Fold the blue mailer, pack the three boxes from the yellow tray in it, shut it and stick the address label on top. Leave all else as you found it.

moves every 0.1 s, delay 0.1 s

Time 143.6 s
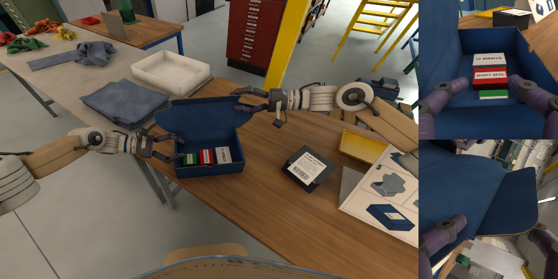C550 R519583357404519521474410466052t500468646i500537647e610568290 L472621340597524510510500400044t500530646i500470646e400572282 E494550

R502523492511498497500 Lt500501500i500500501
R500527493500500499500t500493501i500493499
R499527495491502501500t500504500
R498523496485504502500t500516497i500476497 Li500501500
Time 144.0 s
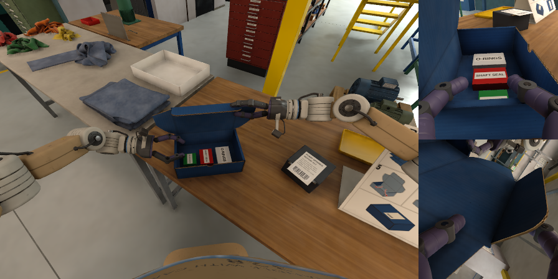C550 R520591355404519520474413458065t500463646i500545646e610571288 L472621341597524510510500401044t500530646i500469647e400572282 E494550

R498518497483504503500t500528492i500458490
R498515497482504503500t500530489i500448483 Li500502500
R499513498482504502500t500485503i500496500
R500508499488503501500t500475507i500514504
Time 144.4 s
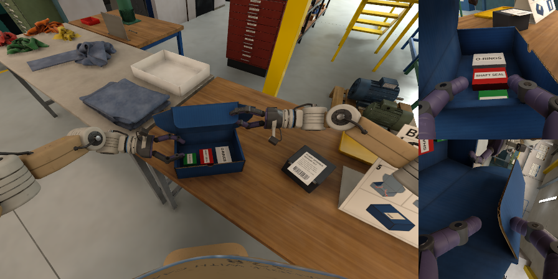C550 R519598353404520521476405481004t500493638i500513640e609575287 L472621340597524510510500400044t500530646i500470647e400572282 E494550

R499501499497501501500i500529508 L498508496t500501500i500501499
R499494499506498499500i500516503
R500489500513497497500i500504500
R500487501517497496500
